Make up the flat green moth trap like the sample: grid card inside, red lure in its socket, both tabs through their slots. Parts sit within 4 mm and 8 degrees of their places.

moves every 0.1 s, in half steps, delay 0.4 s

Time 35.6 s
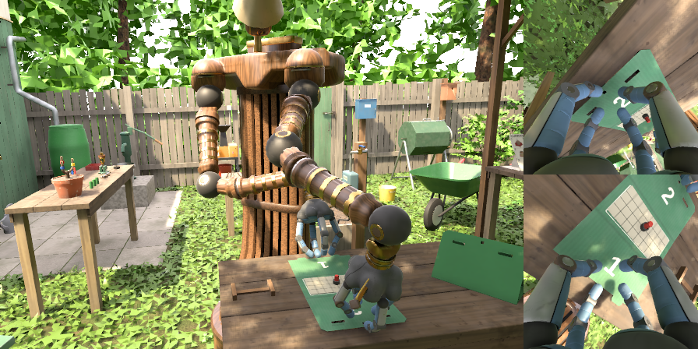C512 R547629537507585449401500486050t500465679i535500679m500535679r462500680e445585607 L560629452495592538401500486044t500532678i535500680m500469679r469500679e516537515

R501474490r509500497 L498468515i490500497
R500484493r510500497 L498478513i490500497
R499494498r510500497 L500492507i489500496
R499504503r510500497 L499506503
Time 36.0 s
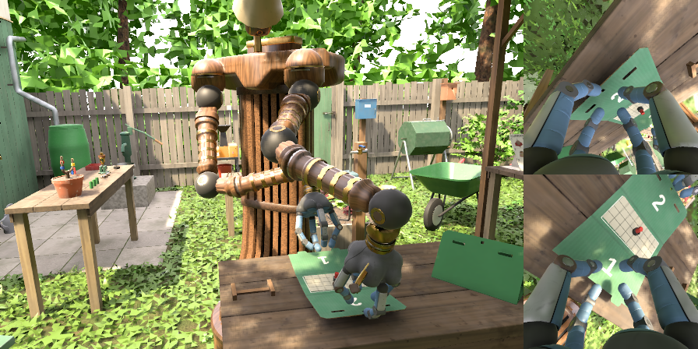C512 R547622537508582444401500486050t500465679i535500679m500535679r460500681e443585606 L559621453494592539401500486044t500532678i537500680m500469679r469500679e512533514

R499516506r509500497 L501522497i490500496
R500526507r508500497 L501534494i490500496
R499532506500502500500 L501542494i490501497
R498532504503502501500r507500497 L501544497500500500500e536514494
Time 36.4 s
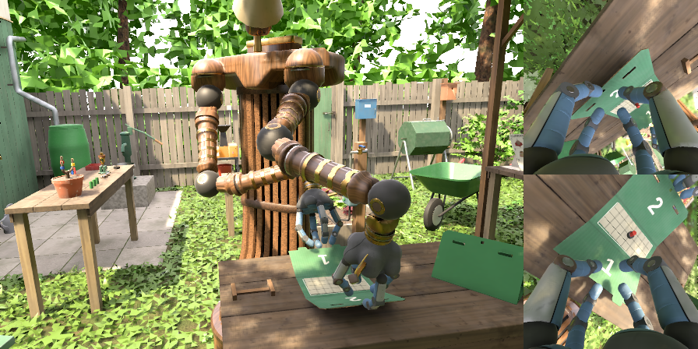C512 R547619536508582444401500486050t500465679i535500679m500535679r463500680e444583605 L559617454495592539401500486044t500532678i534500679m500469679r469500679e509532515

R498524504506500501500 L501534497498500501500
R497514507506500501500 L501518497
R497506511503500501500r506500498e500496496 L500508496i492500497
R498504513r504500499 L500504493
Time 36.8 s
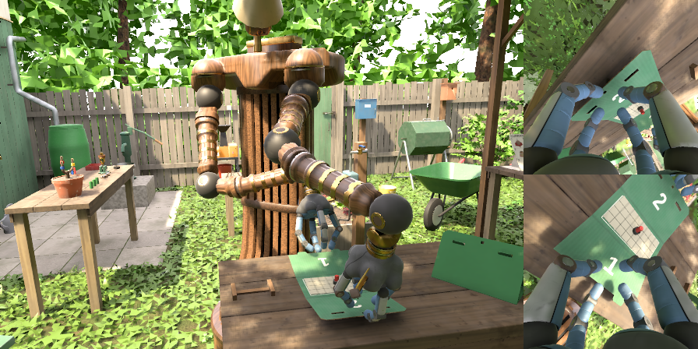C512 R547625538508583445401500486050t500465679i535500679m500535679r465500679e444585608 L560625452495592540401500486044t500532678i533500679m500469679r469500679e514534514

R499502510r500500501 L501502494i498500499
Rr495500502 Li505500502
Rr494500502 L499496503497500499500i507500502
Li507500502
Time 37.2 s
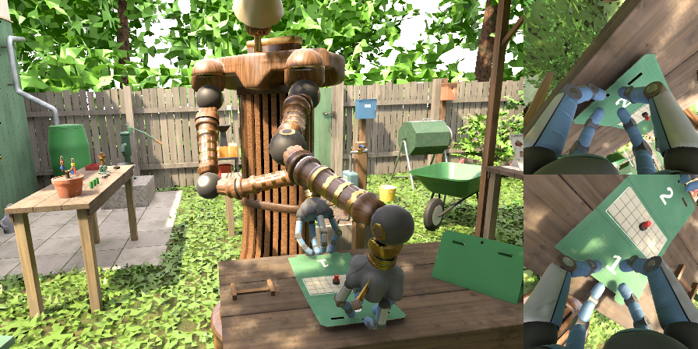C512 R547629539507585448401500486050t500465679i535500679m500535679r471500677e444586608 L560629450494592539401500486044t500532678i525500677m500469679r469500679e518535513

hold
hold
hold
L497496507
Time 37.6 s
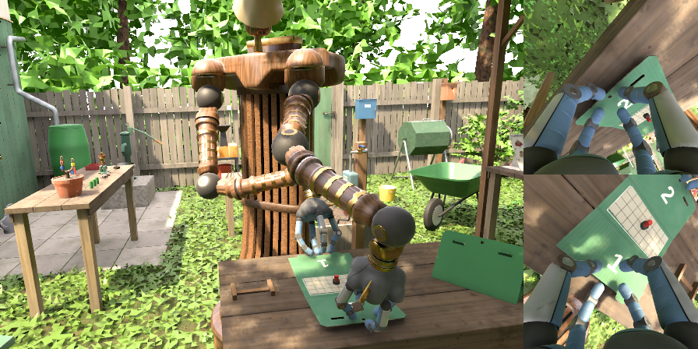C512 R547629540507585448401500486050t500465679i535500679m500535679r467500678e444586608 L560630449495592538401500486044t500532678i529500678m500469679r469500679e520535513

R498496501 L496494512
R498496497 L495496515
R500498493 L497496514
R501500494 L499498510
L500498507
